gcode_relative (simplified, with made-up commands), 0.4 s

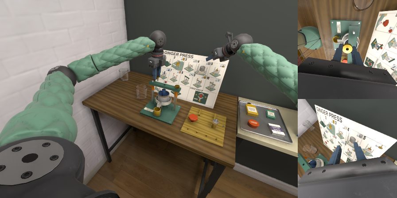R 1014 317 320, 42 68 -60, 85 -52 1, 39. L 734 522 239, 0 -1 -100, 100 1 0, 27. Base. Head 41 35. Camera 132 65 610, 61 53 -58, 65 -76 0

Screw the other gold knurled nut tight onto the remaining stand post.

T2 G91 G1 X9.6 Y32.6 Z-12.3 A0.5 B-0.1 C4.4 S21.1
